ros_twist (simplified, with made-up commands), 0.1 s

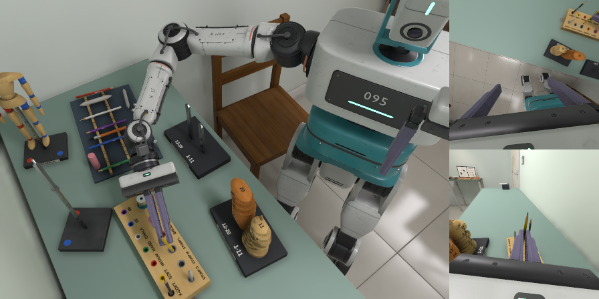R 570 -280 149, 60 70 -38, 74 -67 -8, 6. L 349 128 417, 0 0 -100, 0 -100 0, 128. Base. Camera 761 -12 884, -52 -31 -80, -51 86 0

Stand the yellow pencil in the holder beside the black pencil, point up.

right_twist: {linear: {x: 0.164, y: 0.013, z: -0.049}, angular: {x: 0.23, y: -0.46, z: 0.17}}
right_gripper: {position: 0.000}
left_twist: {linear: {x: 0.000, y: 0.000, z: 0.000}, angular: {x: 0.00, y: 0.00, z: 0.00}}
left_gripper: {position: 0.128}
cmd_vel: {linear: {x: 0.000, y: 0.000}, angular: {z: 0.00}}
